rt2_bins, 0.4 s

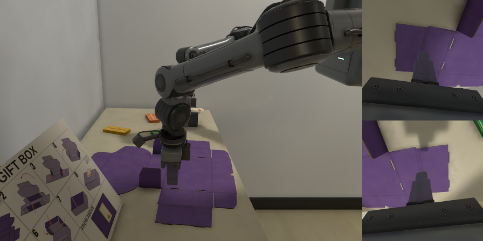R 536 -251 102, 1 15 -99, 0 -99 -15, 0. L 535 207 101, 0 -15 -99, 0 -99 15, 0. Base. Camera 466 879 510, 7 -94 -33, -100 -8 3

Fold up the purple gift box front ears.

0 103 71 92 102 128 127 255 103 184 92 156 128 128 254 128 128 128
